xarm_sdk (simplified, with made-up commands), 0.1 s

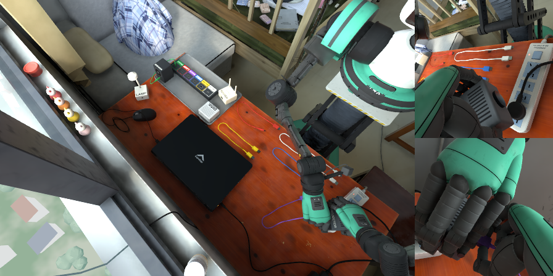R 568 136 98, 1 30 -95, 68 70 23, 5, tips 17 33 106, 18 62 107, 7 45 63, -10 43 56, -22 42 51. L 520 186 121, 2 0 -100, 74 67 1, 69, tips 16 -6 124, 22 -90 126, 5 -90 125, -12 -90 122, -27 -92 108. Base. Camera 843 -87 878, -27 -31 -91, -70 71 -3
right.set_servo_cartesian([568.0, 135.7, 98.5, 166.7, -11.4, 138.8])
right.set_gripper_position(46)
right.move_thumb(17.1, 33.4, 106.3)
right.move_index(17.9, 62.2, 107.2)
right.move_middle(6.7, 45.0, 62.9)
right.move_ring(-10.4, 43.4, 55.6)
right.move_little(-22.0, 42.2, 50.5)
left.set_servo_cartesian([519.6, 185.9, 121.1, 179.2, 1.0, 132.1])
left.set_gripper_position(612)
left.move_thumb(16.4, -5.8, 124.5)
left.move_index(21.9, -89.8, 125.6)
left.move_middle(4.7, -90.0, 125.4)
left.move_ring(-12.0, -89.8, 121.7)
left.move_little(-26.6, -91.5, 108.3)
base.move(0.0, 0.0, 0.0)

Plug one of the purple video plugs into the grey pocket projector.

right.set_servo_cartesian([568.3, 135.8, 99.0, 166.6, -11.4, 138.9])
right.set_gripper_position(32)
right.move_thumb(17.1, 32.4, 106.3)
right.move_index(17.9, 63.2, 107.2)
right.move_middle(6.8, 45.0, 62.9)
right.move_ring(-10.6, 43.7, 55.3)
right.move_little(-21.4, 41.3, 51.1)
left.set_servo_cartesian([520.1, 185.2, 121.8, 179.3, 1.1, 132.2])
left.set_gripper_position(480)
left.move_thumb(16.6, -66.8, 103.5)
left.move_index(20.4, -54.2, 120.3)
left.move_middle(4.8, -72.0, 122.4)
left.move_ring(-11.5, -81.2, 120.9)
left.move_little(-27.3, -89.1, 109.1)
